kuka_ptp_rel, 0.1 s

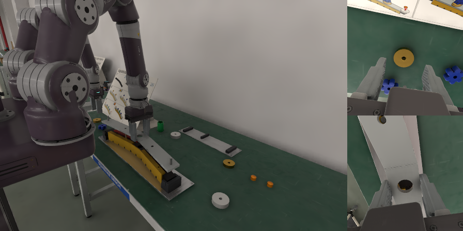R joints -24 23 28 116 1 13 -67, 337 -64 97, 0 0 -100, 100 0 0, 48. L joints 36 29 33 99 1 20 -37, 349 398 73, 0 -1 -100, 1 -100 1, 62. Torso joints 734. Base. Camera -27 -653 453, 63 69 -37, 74 -67 2

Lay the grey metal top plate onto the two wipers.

R: PTP_REL {A1 0.02, A2 0.41, A3 0.18, A4 -0.22, A5 0.03, A6 -0.36, A7 -0.06}
R: GRIP(37.7)
